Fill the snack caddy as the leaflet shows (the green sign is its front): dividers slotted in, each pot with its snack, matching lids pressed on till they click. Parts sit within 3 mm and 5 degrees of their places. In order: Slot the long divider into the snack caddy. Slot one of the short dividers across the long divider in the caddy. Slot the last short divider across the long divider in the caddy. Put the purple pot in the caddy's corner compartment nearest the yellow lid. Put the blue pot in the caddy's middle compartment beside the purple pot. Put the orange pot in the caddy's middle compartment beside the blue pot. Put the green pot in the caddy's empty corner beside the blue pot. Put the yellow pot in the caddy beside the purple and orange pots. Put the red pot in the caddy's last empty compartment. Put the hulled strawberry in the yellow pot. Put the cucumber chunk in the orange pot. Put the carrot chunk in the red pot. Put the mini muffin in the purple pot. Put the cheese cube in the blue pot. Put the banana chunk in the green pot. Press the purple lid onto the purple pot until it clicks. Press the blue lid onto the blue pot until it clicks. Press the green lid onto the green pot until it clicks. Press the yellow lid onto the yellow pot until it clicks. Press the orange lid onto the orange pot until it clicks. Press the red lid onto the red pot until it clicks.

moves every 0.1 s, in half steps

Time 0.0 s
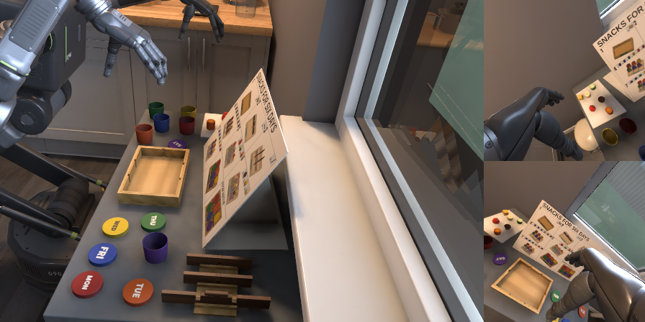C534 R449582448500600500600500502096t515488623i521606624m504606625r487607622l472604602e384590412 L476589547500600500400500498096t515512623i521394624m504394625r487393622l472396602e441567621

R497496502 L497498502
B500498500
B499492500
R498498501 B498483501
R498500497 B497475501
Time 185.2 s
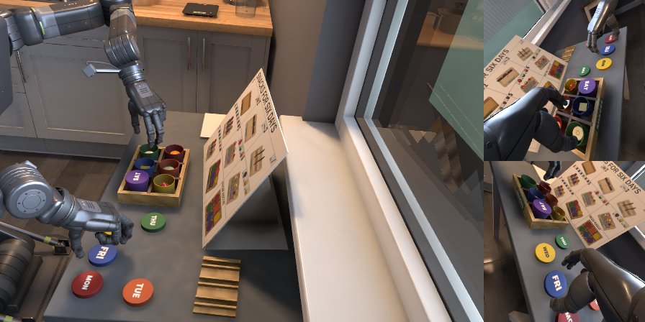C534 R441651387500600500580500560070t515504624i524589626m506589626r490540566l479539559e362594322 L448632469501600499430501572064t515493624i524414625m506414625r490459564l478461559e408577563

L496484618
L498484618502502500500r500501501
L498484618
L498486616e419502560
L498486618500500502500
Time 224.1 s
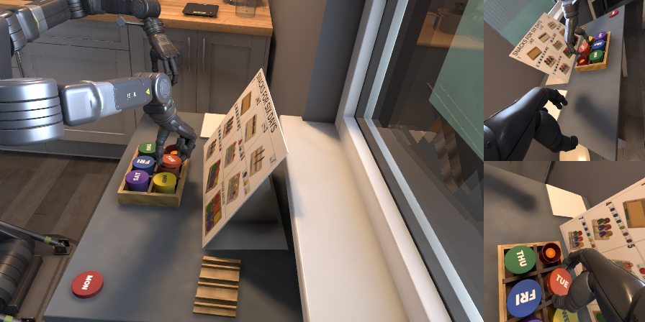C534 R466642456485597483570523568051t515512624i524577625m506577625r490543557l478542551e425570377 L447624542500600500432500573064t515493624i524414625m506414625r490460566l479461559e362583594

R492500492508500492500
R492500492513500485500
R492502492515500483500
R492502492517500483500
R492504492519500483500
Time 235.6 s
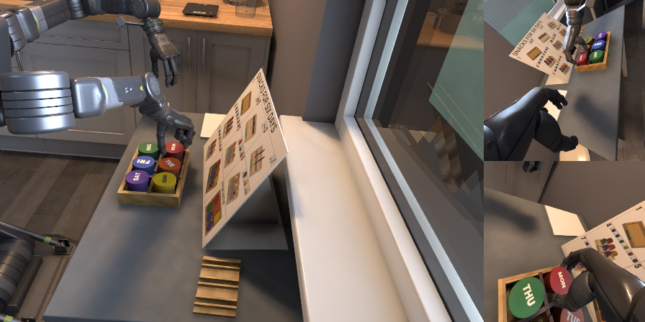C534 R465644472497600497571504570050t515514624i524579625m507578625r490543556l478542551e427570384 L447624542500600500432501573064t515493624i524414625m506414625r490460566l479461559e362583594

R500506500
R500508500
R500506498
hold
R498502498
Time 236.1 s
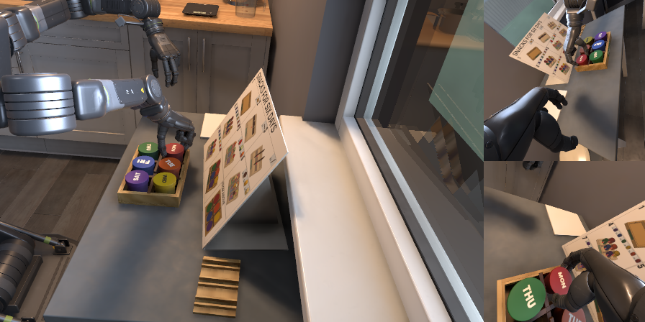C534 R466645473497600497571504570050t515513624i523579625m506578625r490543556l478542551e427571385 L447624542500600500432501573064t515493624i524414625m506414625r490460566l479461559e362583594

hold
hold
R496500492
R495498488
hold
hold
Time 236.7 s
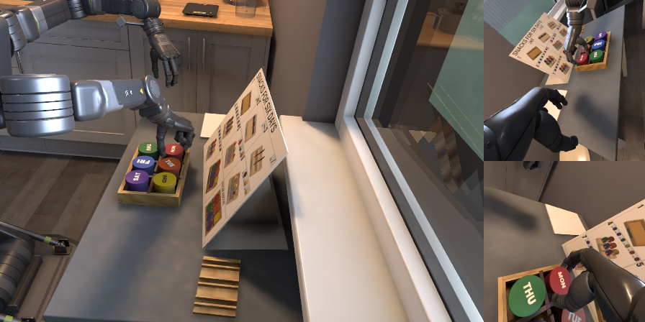C534 R465645472497600497571504570050t515513624i523579625m506578625r490543556l478542551e427571383 L447624542500600500432500573064t515493624i524414625m506414625r490460566l479461559e362583594

hold
hold
R500498496
hold
hold
R500500496
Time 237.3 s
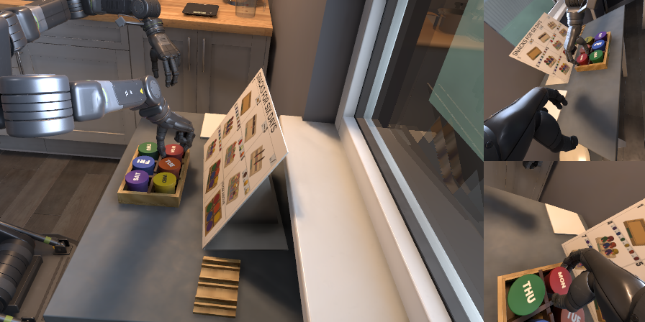C534 R466645471497600497571504570050t516513624i523579625m506578625r490543556l478542551e427571383 L447624542500600500432500573064t515493624i524414625m506414625r490460566l479461559e362583594

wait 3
Rt500507500i500497500m500497500
Rt500501500i500500501m500499500
Rt500499500i500501500m500501500
Rt500499500i500501500m500502500
Rt500498500i500502500m500502500
R498494500t500497500i500503500m500503500
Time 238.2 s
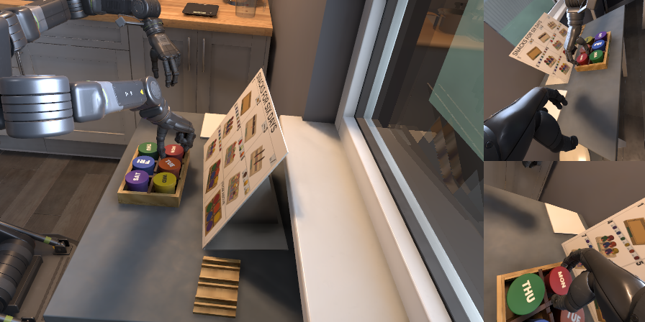C534 R466645471497600497571504570055t516511624i524582626m506580625r490543556l478542551e427571383 L447624542500600500432500573064t515493624i524414625m506414625r490460566l479461559e362583594

R498480500t500495500i500505500m500506500r500498503l501498502
R496462496t500497500r500499503l500499503
R493450478502498498500m500504500r500498506l501498506e487472477
R490448453r500500504l500500504
R488454423502496498500r500500502l500500502
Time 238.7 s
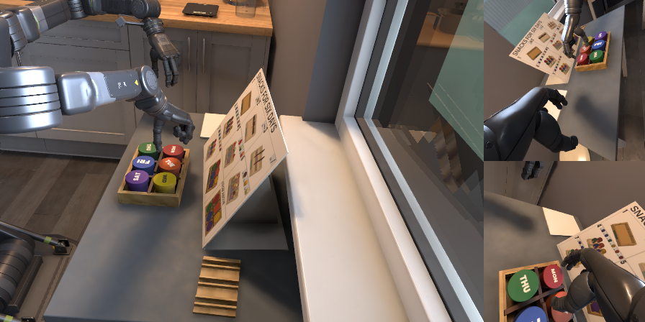C534 R465636466498600498571503571064t516507624i524586626m507586625r490541562l478540557e424566378 L447624542500600500432501573064t515493624i524414625m506414625r490460566l479461559e362583594

R483464401500494500500t499500500r500500502l500500502
R480472389500492500500r500500502e449494399
R478476385502492500500e441502399
R478478387502492500500r500500502l500500501e437506405
R480478387502492500500
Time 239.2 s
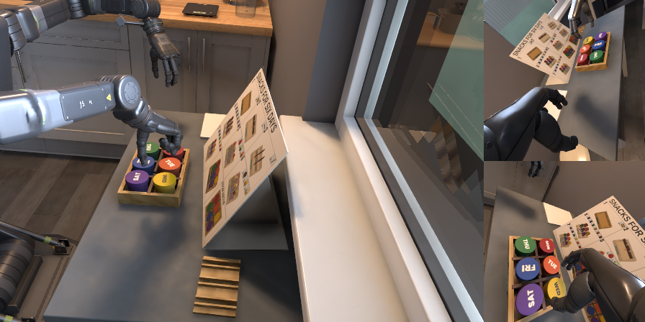C534 R460630439499600499566501575064t515507624i524586626m507586625r490541565l478540559e411566354 L447624542500600500432501573064t515493624i524414625m506414625r490460566l479461559e362583594

R480480387500492500500r500499501
R480478387500492500500r500499501l501499501
R480478389500492500500
R480478391500494500500e423522438
R483482405500494500500
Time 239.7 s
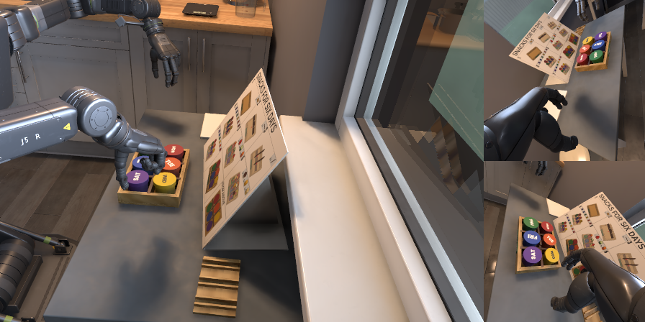C534 R456625412500600500561500579064t515507624i524586626m507586625r490540566l479539560e392572335 L447624542500600500432501573064t515493624i524414625m506414625r490460566l479461559e362583594

R486486425
R492494458500496500500
R497496484
hold
hold
hold
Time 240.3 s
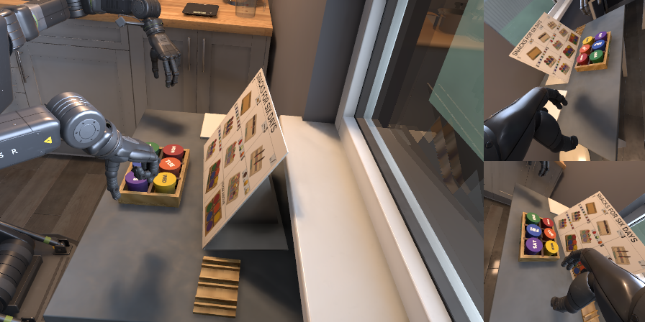C534 R454624404500600500560500580064t515507624i524586626m507586625r490540566l479539560e385575330 L447624542500600500432500573064t515493624i524414625m506414625r490460566l479461559e362582594

hold
hold
hold
R498498502
hold
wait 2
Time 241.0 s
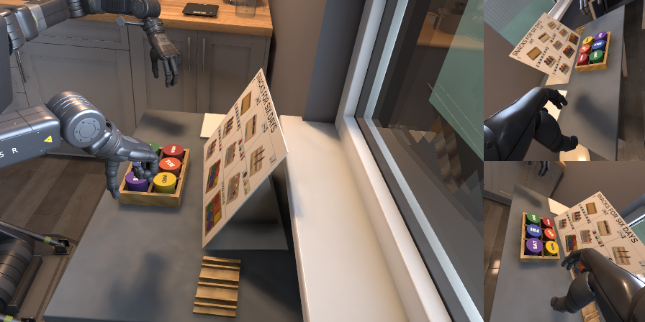C534 R454624405500600500560500580064t515507624i524586626m507586625r490540566l479539560e385574331 L447624542500600500432500573064t515493624i524414625m506414625r490460566l479461559e362582594

hold
hold
hold
hold
hold
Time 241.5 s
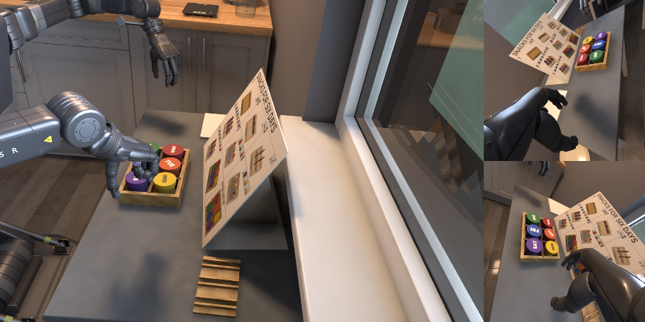C534 R454624405500600500560500580064t515507624i524586626m507586625r490540566l479539560e385574331 L447624542500600500432500573064t515493624i524414625m506414625r490460566l479461559e362582594

done
